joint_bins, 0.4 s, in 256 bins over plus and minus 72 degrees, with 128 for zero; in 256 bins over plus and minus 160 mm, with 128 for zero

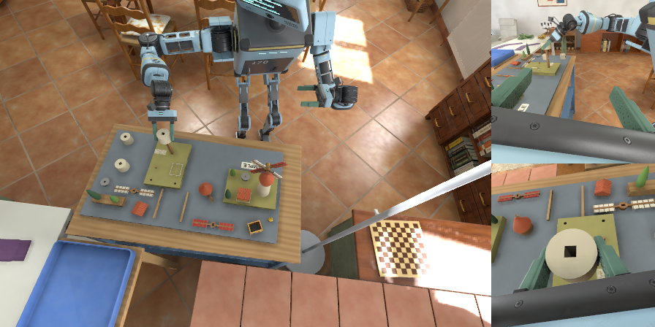R joints 142 96 -108 111 -115 47 31, 534 -552 965, 78 -9 -62, -11 -99 1, 58. L joints 67 14 -7 112 106 -87 131, 449 72 1061, -15 -99 -7, -96 17 -24, 110. Torso joints 354. Base. Camera 1145 -319 1862, -44 10 -89, 15 99 4

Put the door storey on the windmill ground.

118 127 120 127 114 112 140 111 128 128 128 128 128 128 128 255 128 128 128 128
